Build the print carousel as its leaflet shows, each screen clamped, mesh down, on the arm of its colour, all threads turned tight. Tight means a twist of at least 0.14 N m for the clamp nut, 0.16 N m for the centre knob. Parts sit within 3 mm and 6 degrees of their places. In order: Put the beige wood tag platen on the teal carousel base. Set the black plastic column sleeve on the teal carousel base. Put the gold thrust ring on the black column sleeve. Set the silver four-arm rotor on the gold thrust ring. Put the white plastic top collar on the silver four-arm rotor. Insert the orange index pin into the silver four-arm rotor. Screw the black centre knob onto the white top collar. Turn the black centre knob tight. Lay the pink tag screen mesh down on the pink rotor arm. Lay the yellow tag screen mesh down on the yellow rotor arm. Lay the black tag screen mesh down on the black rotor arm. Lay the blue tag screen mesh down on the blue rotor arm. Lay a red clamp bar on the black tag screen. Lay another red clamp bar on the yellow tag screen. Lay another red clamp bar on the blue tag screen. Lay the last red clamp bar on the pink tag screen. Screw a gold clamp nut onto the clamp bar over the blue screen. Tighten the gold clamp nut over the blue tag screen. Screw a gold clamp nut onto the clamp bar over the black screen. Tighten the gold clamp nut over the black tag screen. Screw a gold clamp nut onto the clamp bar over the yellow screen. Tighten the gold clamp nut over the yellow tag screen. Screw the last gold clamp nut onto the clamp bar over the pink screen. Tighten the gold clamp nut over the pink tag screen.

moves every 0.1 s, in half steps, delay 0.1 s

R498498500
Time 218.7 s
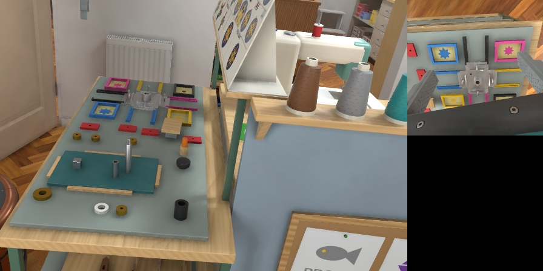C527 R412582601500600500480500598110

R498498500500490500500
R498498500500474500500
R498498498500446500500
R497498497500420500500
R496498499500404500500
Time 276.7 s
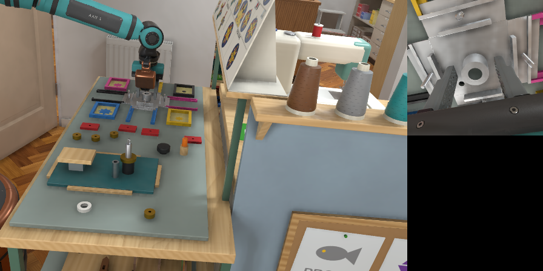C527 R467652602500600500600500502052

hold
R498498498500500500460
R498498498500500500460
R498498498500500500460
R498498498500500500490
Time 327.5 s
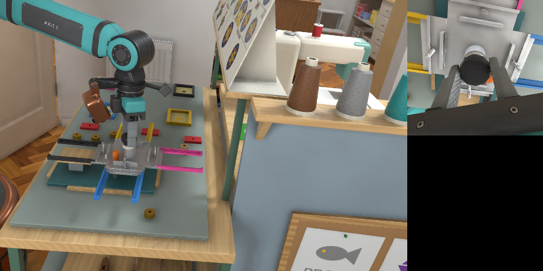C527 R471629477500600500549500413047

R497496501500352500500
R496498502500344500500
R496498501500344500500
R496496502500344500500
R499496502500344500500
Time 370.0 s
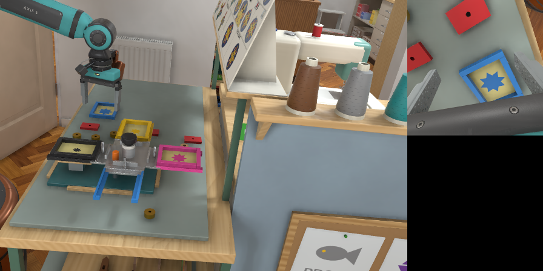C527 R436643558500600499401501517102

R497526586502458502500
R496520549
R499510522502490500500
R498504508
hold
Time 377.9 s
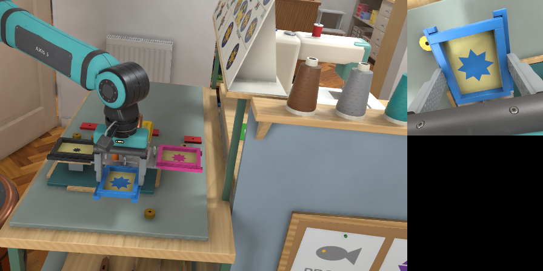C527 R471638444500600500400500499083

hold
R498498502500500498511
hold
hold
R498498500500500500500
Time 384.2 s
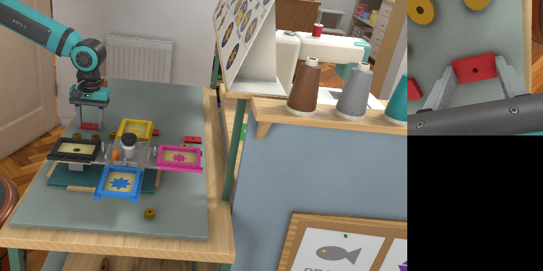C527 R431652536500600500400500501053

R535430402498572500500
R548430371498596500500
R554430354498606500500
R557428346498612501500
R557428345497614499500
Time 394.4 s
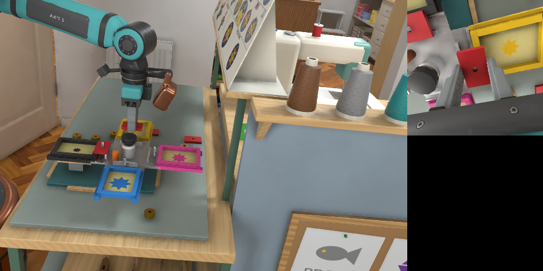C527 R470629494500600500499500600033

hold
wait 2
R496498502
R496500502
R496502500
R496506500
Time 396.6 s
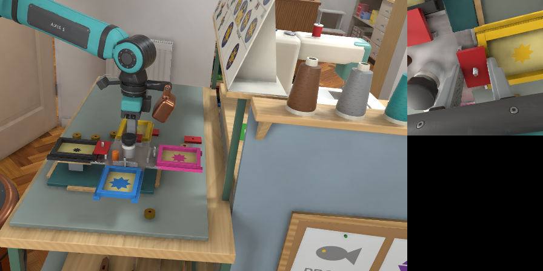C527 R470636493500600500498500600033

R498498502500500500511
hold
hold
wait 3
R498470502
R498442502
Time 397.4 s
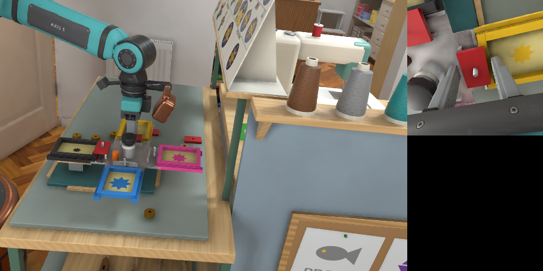C527 R470636493500600500498500600044

R500410502500502500500
R504398506500506500500
R524422524500526500500
R548460548500552500528
R577506575500582500500
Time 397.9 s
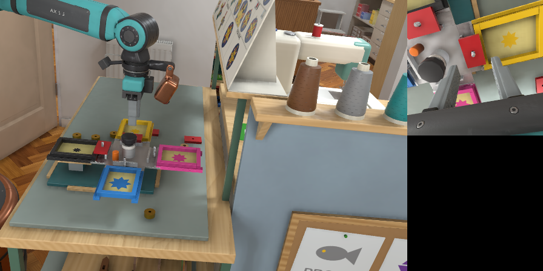C527 R473621496500600500508500600049

R598540594500602500500
R610562605500614500500
R615570609500620500500
R615576609500622500500
R614580608499620498500
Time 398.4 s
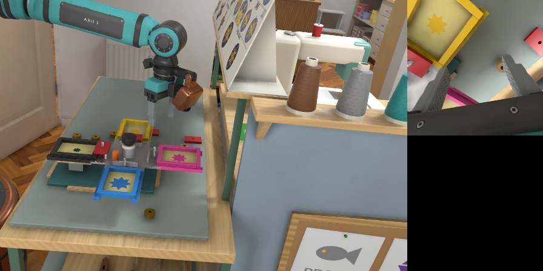C527 R493631514499600500571500570072

R608582604499614499500
R598580597500606497500
R577568577501584498500
R553554554501560498500
R528532531
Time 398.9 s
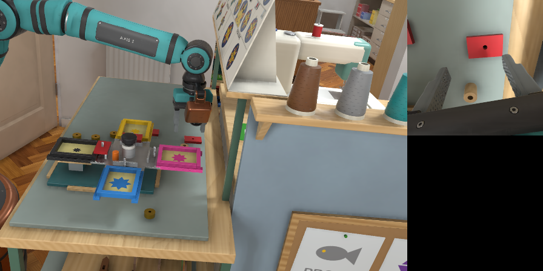C527 R511646531500600500599500513072

R512516514500516500500
hold
hold
hold
hold
R498510504
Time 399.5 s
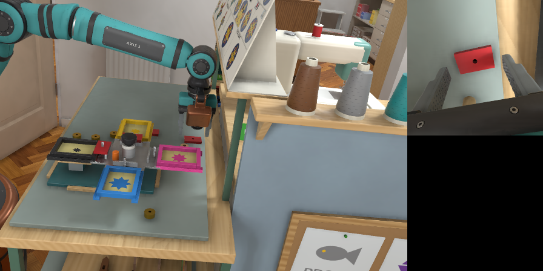C527 R513649532500600500600500506072

R498522504
R498530504
R498530502
R498520502
hold
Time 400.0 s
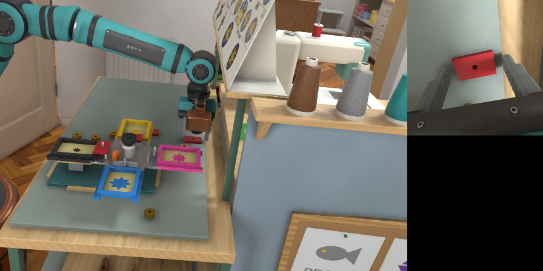C527 R512653532500600500600500506072

hold
hold
R498498502500500500460
R498496502500500500460
R498496502500500500460
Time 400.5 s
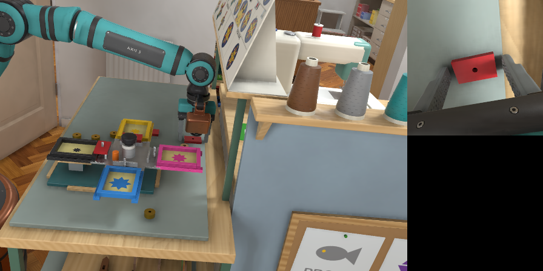C527 R513654533500600500600500506053

R498496502500500498460
R498496502500500498490
R498496502500500500490
R498496500500500500490
hold
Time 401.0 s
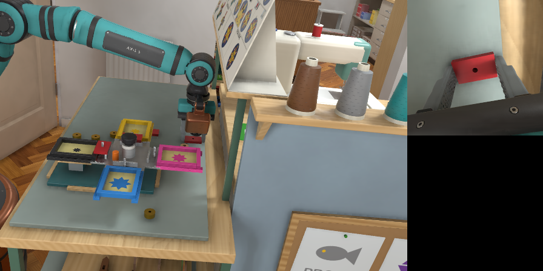C527 R513654533500600500600500506053

hold
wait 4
R494474494500494500500
R487452483500484500500
R473430450500460500500
R457422416500432500500
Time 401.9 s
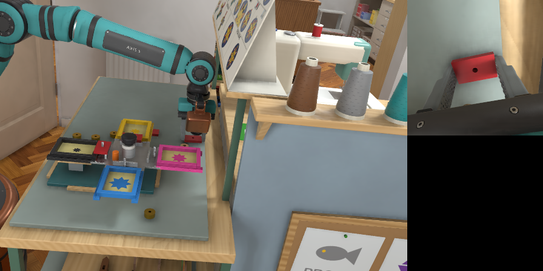C527 R512651531500600500599500510053

R445422384500410500500
R437424367500396500500
R433428359500388500500
R431430356498386499500
R429434355498384499500
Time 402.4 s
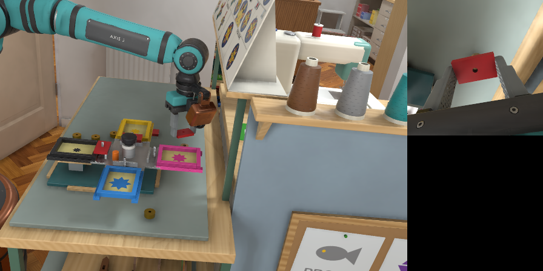C527 R502637509500600500576500564053

R431438356499384499500
R433452365500390500500
R441468377500400500500
R454490406500424500500
R468506437498448500500
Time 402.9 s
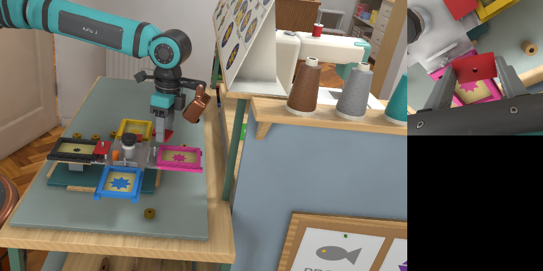C527 R490628483500600501515499599053

R480510468498472500500
R489508486
hold
hold
hold
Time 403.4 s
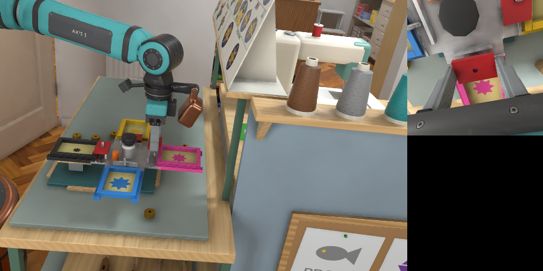C527 R487630477500600500498500600053

hold
R496474498500492500500
R490454494500478500500
R478444480500442500500
R464450466500406500500
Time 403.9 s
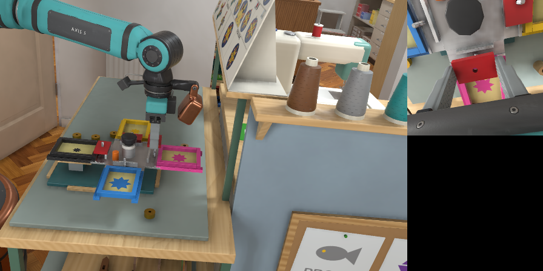C527 R486625476500600500489500599053

R453468454500378500500
R448482450500364500500
R446492449500358500500
R446498448500356500500
R448512450500362500500
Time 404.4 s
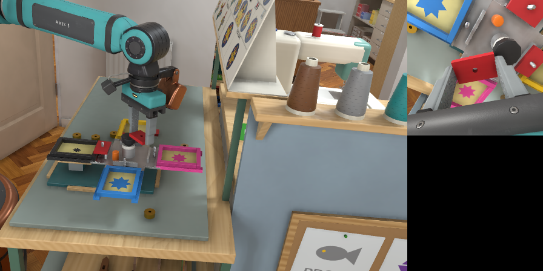C527 R477622467501600500418500557053

R453530454500376500500
R465542466500406500500
R475544478500438500500
R487532490498466500500
hold
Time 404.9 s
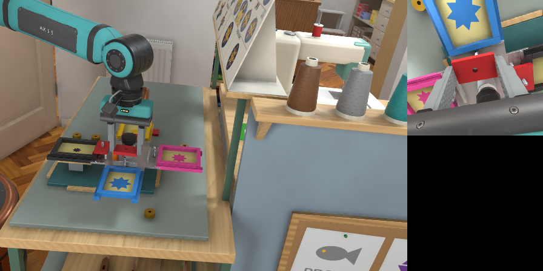C527 R471629460500600500400500501053

hold
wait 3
R498498502
R498502502
R498506502
R498508502
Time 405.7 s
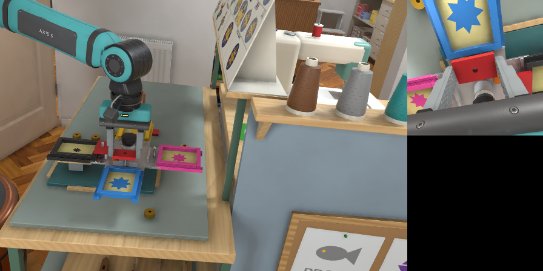C527 R471630460500600500400500498053

R498510502
R498510502
R498512502
R498512500
R498512500
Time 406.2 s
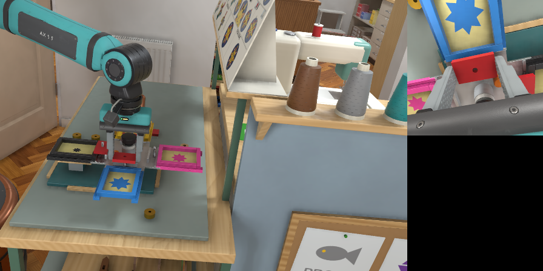C527 R471633460500600500400500498053

R498512500
R496512502
R496510502
R496506502
R498502502
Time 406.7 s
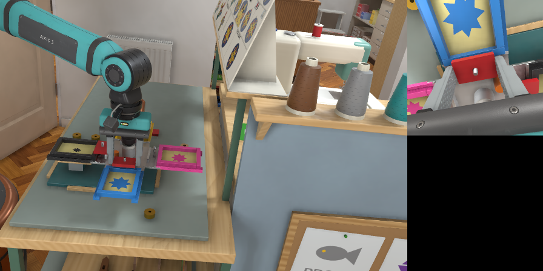C527 R471636460500600500400500498053

hold
hold
R498498502500500500511
hold
hold
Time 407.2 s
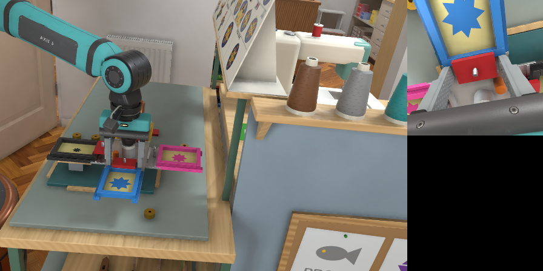C527 R471636460500600500400500498064

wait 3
R500472502500504500500
R506446506500512500500
R530420518500544500500
R556412532500578500538
R580430545500612500500
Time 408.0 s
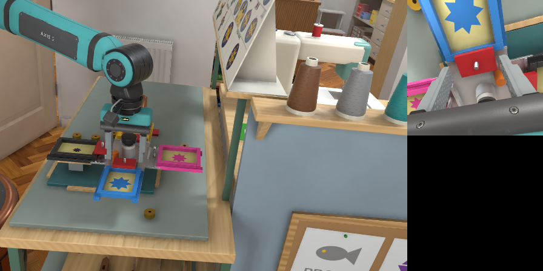C527 R473629461500600500400500508066

R592458551500630500500
R598490554500638500500
R599512555500642500500
R598532556500638500500
R593544552500632500500
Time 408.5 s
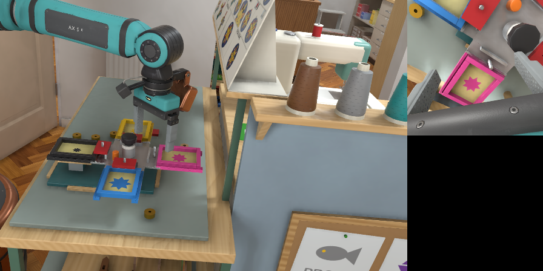C527 R490624471499600500440500580102

R576546545499608497500
R555542530499580497500
R530528519500548498500
hold
hold
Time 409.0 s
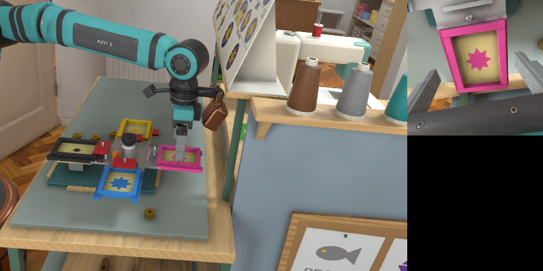C527 R503632477500600500496500600102

R500500502
hold
hold
R498510502
R498522502
R498530502
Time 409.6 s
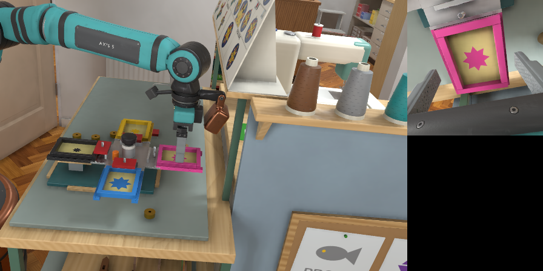C527 R503633478500600500498500600102

R498530500
R498520500
hold
hold
hold
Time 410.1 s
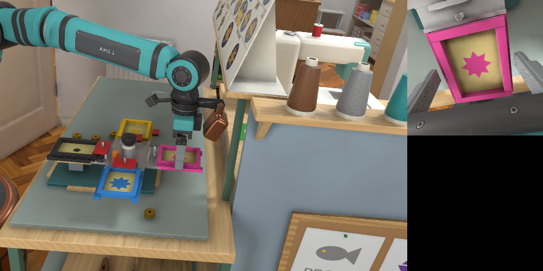C527 R503638477500600500498500600102

R496496502498500500460
R496496502498500500460
R498496502500500500460
R498496502500500500490
R498496502500500500490
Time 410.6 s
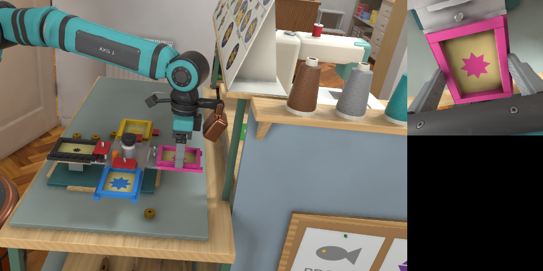C527 R503638477500600500498500600083

R498496502500500500490
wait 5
R498496500
hold
R498500500
hold
hold
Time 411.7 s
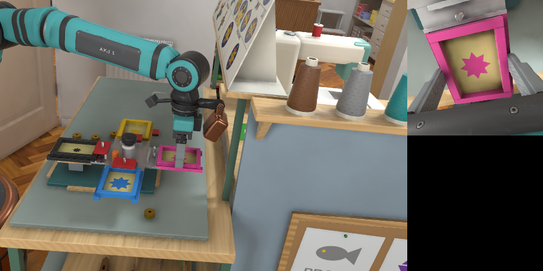C527 R503638477500600500498500600083

hold
R498498502500500498511
hold
hold
hold
hold
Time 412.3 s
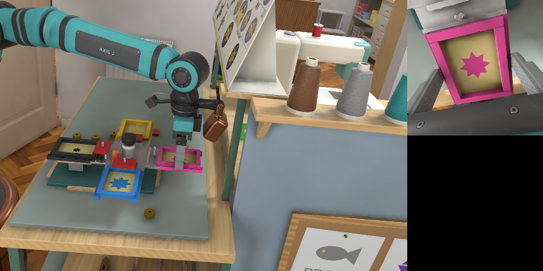C527 R503638477500600500498500600094

hold
R498472500
R496448504
R490424520
R479418544
R467432579
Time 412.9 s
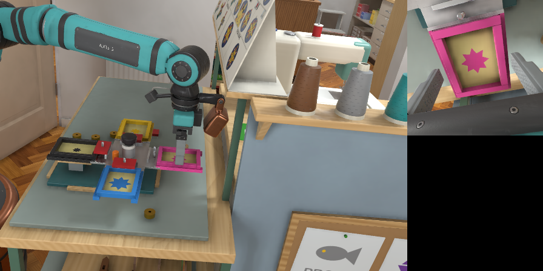C527 R503632478500600500498500600094

R452454611500500500460
R441472637500500502460
R437482649500500500460
R435486655500500500481
R433488657
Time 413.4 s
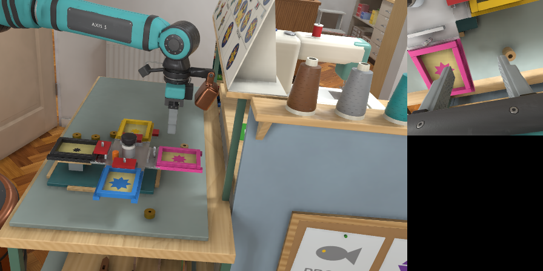C527 R494624500500600500498500600052

R433488657
R433490657
R437496645
R444508629
R458542595
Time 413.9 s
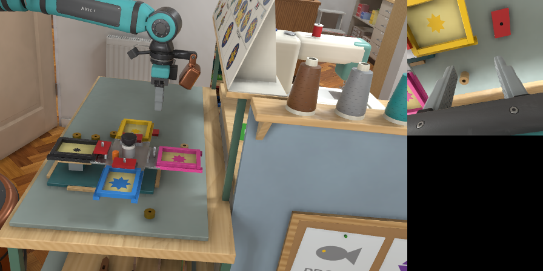C527 R482623528500600499498501600052

R473580562
R487614530
R494626514
R496610504
R496584502
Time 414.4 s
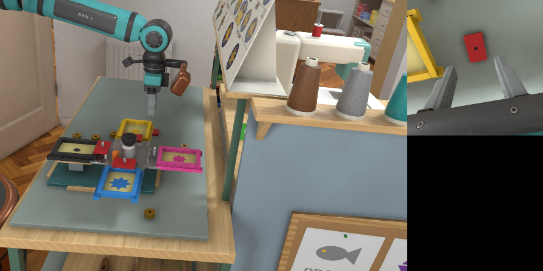C527 R478640538500600500498500600052

R496550500
hold
hold
R498500502
hold
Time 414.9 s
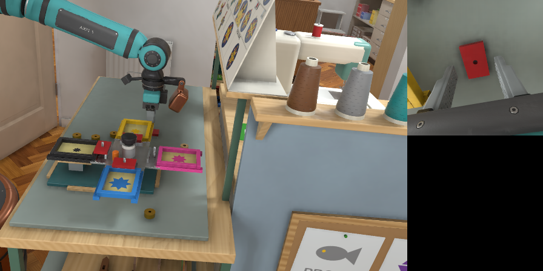C527 R478649538500600500498500600052

hold
R500510502
R500522500
R500530500
R498530500
R498520502
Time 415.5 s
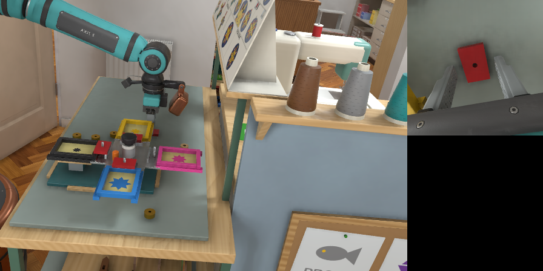C527 R479653538500600500498500600052

hold
R498502502
hold
R498498500500500500460
R498496500500500500460
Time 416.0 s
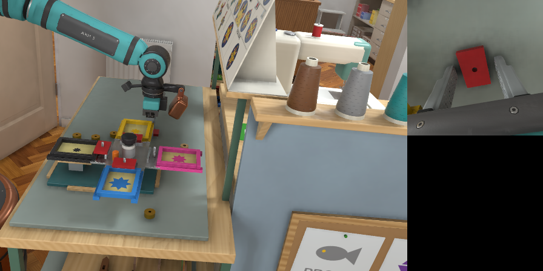C527 R478654538500600500498500600051

R498496500500500500460
R498496502500500500466
hold
hold
hold
R498498500
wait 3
R498472500
R498444496500496500500
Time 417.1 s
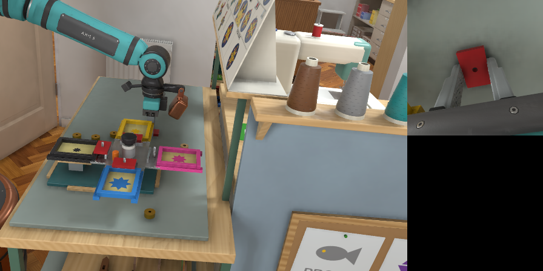C527 R478654538500600500498500600033

R500404486500488500500
R501380472500478500500
R506386448500462500500
R509410424500444500500
R514442391500420500500
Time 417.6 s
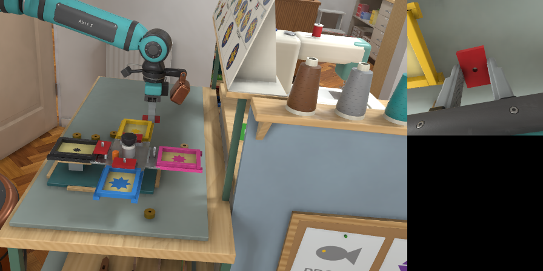C527 R479637534500600500486500599033

R519464363500400500500
R521474342500386500500
R522478332500378500500
R520478330498376499500
R521480332499376499500
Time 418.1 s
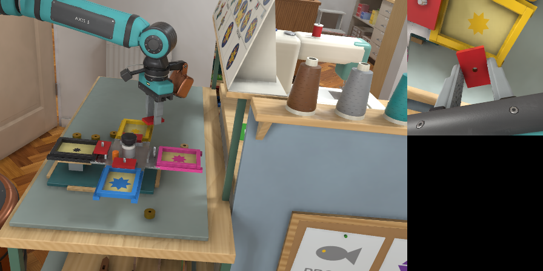C527 R483631507500600501428499569033

R519480343497384500500
R516484359498396501500
R511496395498420501500
R507508431498446500500
R502510464
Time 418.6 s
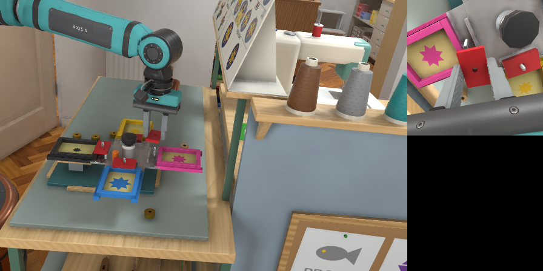C527 R487628480500600500400500507033

hold
R498502496
hold
hold
hold
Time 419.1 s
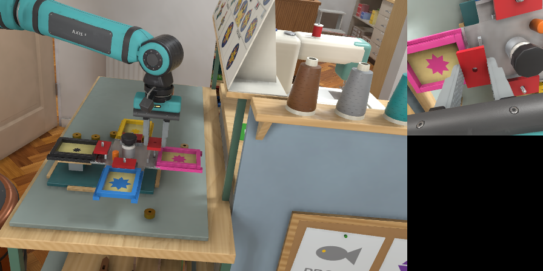C527 R487630477500600500400500499033

hold
R498498502
R498502502
R498506502
R498508502
R498510502
R498510502
R498512502
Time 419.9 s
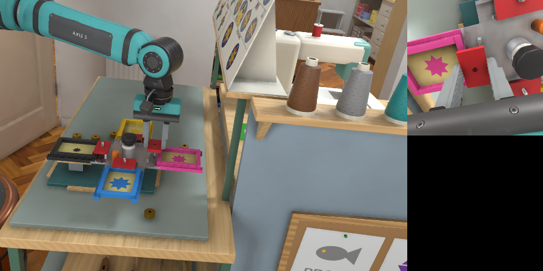C527 R487632477500600500400500499033

R498512502
R498512502
R498512502
R498512502
R498510500
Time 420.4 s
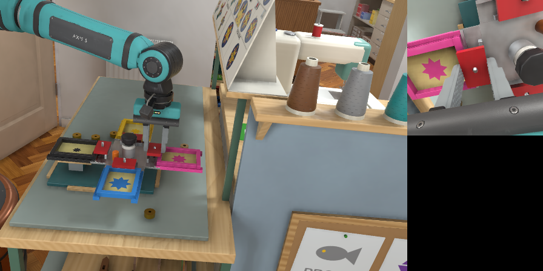C527 R487635477500600500400500499033

R498506500
hold
hold
R498498502500498500511
hold
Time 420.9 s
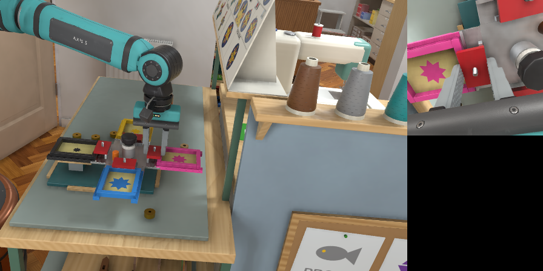C527 R487636477500600500400500499040

hold
hold
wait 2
R498476500500502500500
R498456492500510500500
R501446466500536500500
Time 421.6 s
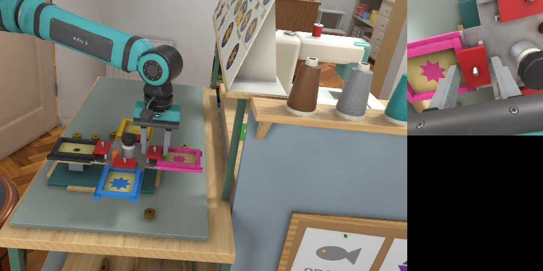C527 R487634477500600500400500499044

R501454434500568500500
R505476400500600500500
R506498378500622500500
R507512366500634500500
R506518364499638498500
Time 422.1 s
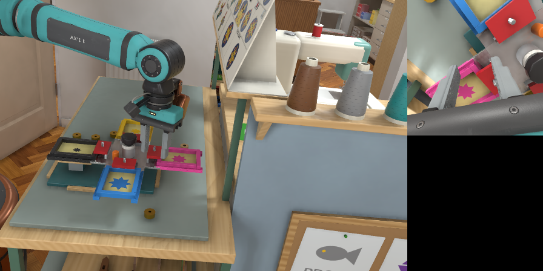C527 R488630460500600501417499555044

R505522371497630499500
R505528387497618500500
R503552411497592500500
R502574434498570499500
R500578458498544499500
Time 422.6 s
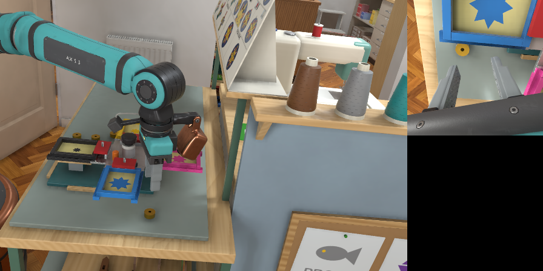C527 R490638439500600500475500597044

R498566475498526500500
R498542487
R499518496500506500500
hold
hold
